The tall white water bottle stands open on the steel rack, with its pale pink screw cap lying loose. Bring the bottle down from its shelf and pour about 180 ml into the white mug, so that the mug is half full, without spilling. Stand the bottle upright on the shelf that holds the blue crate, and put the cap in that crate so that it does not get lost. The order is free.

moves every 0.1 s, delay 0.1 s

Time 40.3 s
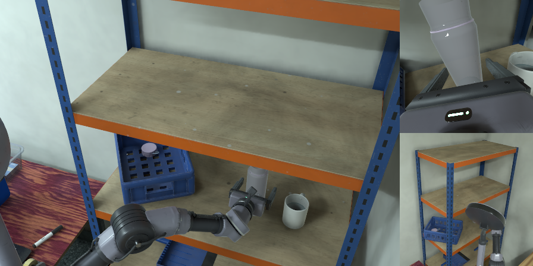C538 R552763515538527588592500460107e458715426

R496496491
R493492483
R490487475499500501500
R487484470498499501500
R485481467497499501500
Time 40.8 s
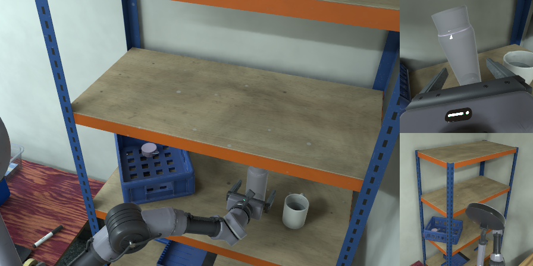C538 R549760508539527588592500460110e454709422

R485480465496500502500
R485480465496500502500
R487481468495499502500
R490485476495499502500
R493489484
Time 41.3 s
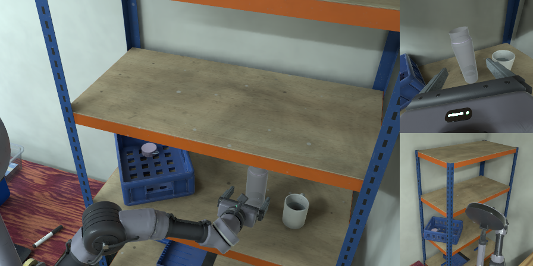C538 R541749490538534586592500460110e443697412

R496494492498500501500
hold
hold
hold
hold
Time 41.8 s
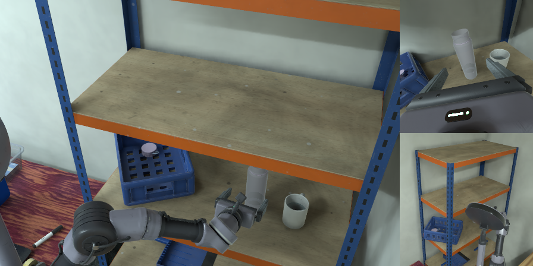C538 R539746485537537585592500460110e440695410

hold
R501501500
hold
hold
hold
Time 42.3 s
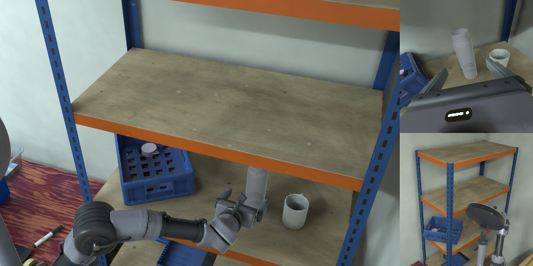C538 R539746485537537585592500460110e440695410

hold
hold
hold
hold
hold
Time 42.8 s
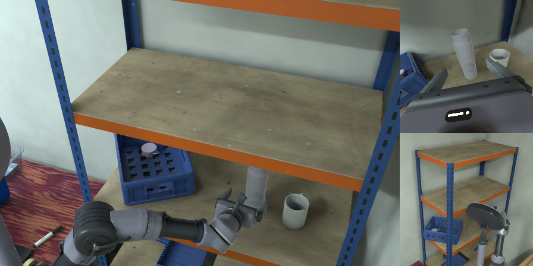C538 R539746485537537585592500460110e440695410

hold
hold
hold
hold
hold
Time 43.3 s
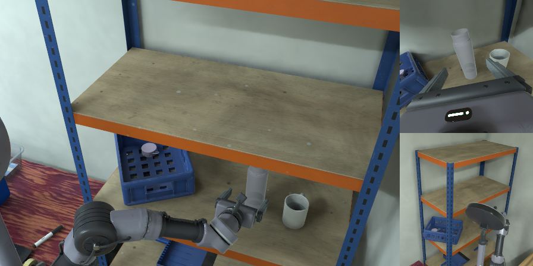C538 R539746485537537585592500460110e440695410

hold
hold
hold
hold
hold
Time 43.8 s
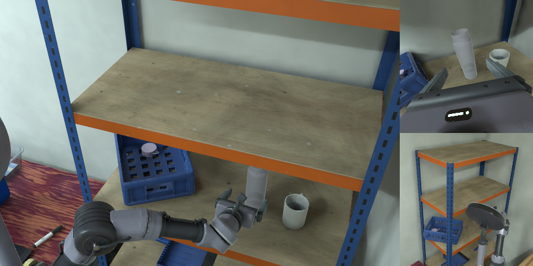C538 R539746485537537585592500460110e440695410

done
